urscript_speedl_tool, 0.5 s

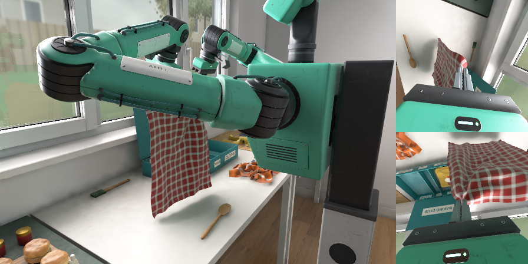R -6 88 1083, -34 91 24, -56 1 -83, 2. L -144 90 877, -34 91 23, -75 -42 51, 2. Base. Camera 543, 0 24 97, 100 0 0

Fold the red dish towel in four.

speedl(in_tool([0.001, 0.000, 0.000, 0.00, 0.00, 0.00]), a=5) # right
rq_move(255) # right
speedl(in_tool([0.001, 0.000, 0.000, 0.00, 0.00, 0.00]), a=5) # left
rq_move(247) # left
set_base([-0.010, 0.187, 0.007])
